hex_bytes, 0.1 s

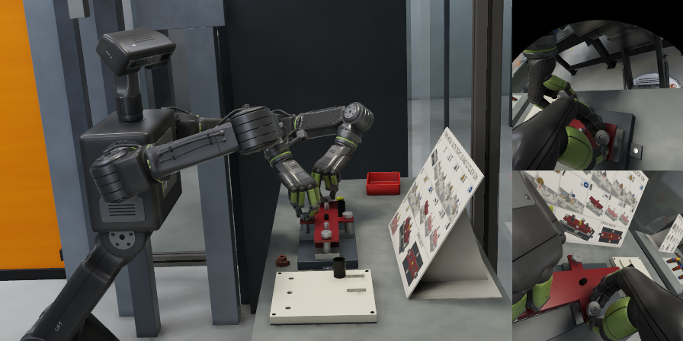R 77 614 1694, 1 100 1, 64 0 -77, 18, tips 13 30 125, 25 63 125, 6 62 125, -10 42 56, -22 42 51. L 144 613 1811, -1 100 1, 80 0 60, 18, tips 14 -31 124, 24 -64 126, 6 -63 125, -10 -42 56, -22 -42 51. Base. Camera 703, -2 28 96, 100 7 0

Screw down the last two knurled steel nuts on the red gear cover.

80080480A8057F86A1C127FC7DA80380181E80080082080280080080080080080080A8048008087F16B6BE57FF8208028017DB8018007DC802800800800800800800800800800
